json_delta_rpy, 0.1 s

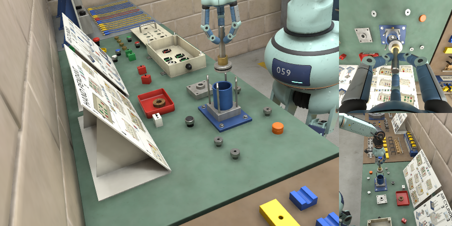R 440 -27 257, 0 0 -100, 80 59 0, 11, tips 0 -14 146, 11 7 146, -11 7 146. Base. Camera 1046 455 546, -52 -65 -55, -71 69 -15

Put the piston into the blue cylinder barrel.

{"arm": {"position": {"x": -1.6, "y": -2.3, "z": -6.3}, "grip": 0.00}}
